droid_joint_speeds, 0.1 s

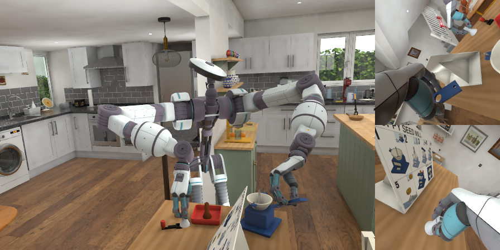R joints 124 58 -117 115 -132 72 -80, 724 -308 113, 4 2 -100, 87 -50 2, 11, tips 21 42 153, 34 73 155, 8 73 154. L joints 134 31 -133 87 47 5 24, 913 43 208, 62 -13 -77, -16 95 -28, 31, tips 22 -33 153, 34 -84 154, 9 -84 155. Torso joints 483. Base. Camera 1728 -460 691, -96 18 -20, 19 98 -5

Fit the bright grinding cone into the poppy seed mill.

[0.09, -0.02, 0.10, 0.25, -0.12, -0.31, -0.15, 1.00, 0.000, 0.000, 0.000, 0.000, 0.000, 0.000, 0.000, 0.000, 0.000, 0.00, 0.02, 0.02, 0.03, 0.00, -0.02, -0.01, 0.87, 0.000, 0.000, 0.000, 0.000, 0.000, 0.000, 0.000, 0.000, 0.000, 0.001, 0.000, 0.000, 0.00]
